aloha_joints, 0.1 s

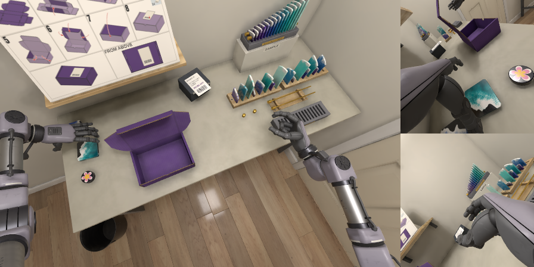R joints -10 39 102 131 -23 -2, 499 -275 1050, 38 93 0, 93 -38 0, 44, tips 15 17 124, 23 76 126, 5 76 125, -11 40 66, -27 38 59. L joints 22 43 63 76 -92 -90, 451 513 924, 0 0 -100, -29 96 0, 96, tips 15 38 107, 29 -132 105, 5 -133 105, -19 -133 101, -45 -125 81. Torso joints 574. Base. Head 0 69. Camera 216 0 1661, 36 0 -93, 0 -100 0
[0.381, 0.747, 1.099, 1.328, -1.605, -1.575, 1.00, 0.015, 0.038, 0.107, 0.029, -0.132, 0.105, 0.005, -0.133, 0.105, -0.019, -0.133, 0.101, -0.045, -0.125, 0.081, -0.183, 0.680, 1.779, 2.279, -0.408, -0.041, 0.46, 0.015, 0.017, 0.124, 0.023, 0.076, 0.126, 0.005, 0.076, 0.125, -0.011, 0.040, 0.066, -0.027, 0.038, 0.059, 0.574, 0.000, 0.000, 0.000, -0.001, 1.201]

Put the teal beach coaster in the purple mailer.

[0.379, 0.748, 1.100, 1.332, -1.602, -1.577, 1.00, 0.015, 0.038, 0.106, 0.029, -0.132, 0.104, 0.005, -0.133, 0.105, -0.019, -0.133, 0.101, -0.045, -0.125, 0.082, -0.181, 0.679, 1.778, 2.278, -0.408, -0.041, 0.46, 0.015, 0.017, 0.124, 0.023, 0.077, 0.126, 0.005, 0.077, 0.126, -0.011, 0.040, 0.066, -0.027, 0.038, 0.059, 0.574, -0.001, 0.000, 0.002, 0.000, 1.201]
